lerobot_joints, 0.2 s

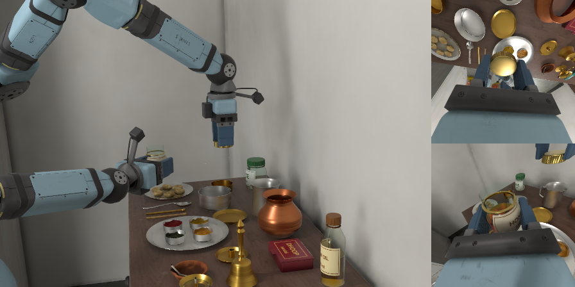R joints 70 -18 -101 66 -144 -14 -143, 440 427 170, -10 99 0, 99 10 0, 55. L joints 121 -9 127 98 60 59 157, 548 555 219, 0 0 -100, 74 -67 0, 46. Torso joints 276. Camera 1239 -443 507, -57 79 -24, 82 57 -4
{"right_j1.pos": 70.2, "right_j2.pos": -18.1, "right_j3.pos": -100.7, "right_j4.pos": 65.7, "right_j5.pos": -144.0, "right_j6.pos": -14.3, "right_j7.pos": -142.6, "right_grip.pos": 59, "left_j1.pos": 120.5, "left_j2.pos": -9.1, "left_j3.pos": 127.0, "left_j4.pos": 98.5, "left_j5.pos": 59.7, "left_j6.pos": 58.7, "left_j7.pos": 157.4, "left_grip.pos": 48, "t1.pos": 276.4}

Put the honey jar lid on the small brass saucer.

{"right_j1.pos": 70.2, "right_j2.pos": -18.1, "right_j3.pos": -100.7, "right_j4.pos": 65.7, "right_j5.pos": -144.0, "right_j6.pos": -14.3, "right_j7.pos": -142.5, "right_grip.pos": 48, "left_j1.pos": 114.3, "left_j2.pos": -8.3, "left_j3.pos": 126.7, "left_j4.pos": 96.7, "left_j5.pos": 65.9, "left_j6.pos": 57.2, "left_j7.pos": 156.4, "left_grip.pos": 38, "t1.pos": 276.0}
